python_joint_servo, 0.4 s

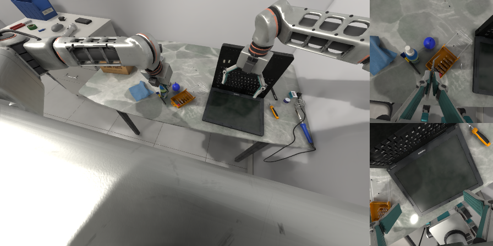R joints 95 20 -97 81 -118 103 -131, 600 -110 174, 0 0 -100, -34 -94 0, 144. L joints 80 50 -85 125 88 -99 101, 537 224 155, 41 -4 -91, -8 -100 0, 7. Torso joints 281. Camera 115 18 601, 48 14 -87, 27 -96 0
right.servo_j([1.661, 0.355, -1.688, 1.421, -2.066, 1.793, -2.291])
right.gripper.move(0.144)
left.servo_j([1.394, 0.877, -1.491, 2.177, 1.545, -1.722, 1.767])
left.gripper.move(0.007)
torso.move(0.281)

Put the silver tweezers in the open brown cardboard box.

left.servo_j([1.504, 1.052, -1.406, 2.119, 1.746, -1.746, 1.583])
left.gripper.move(0.000)
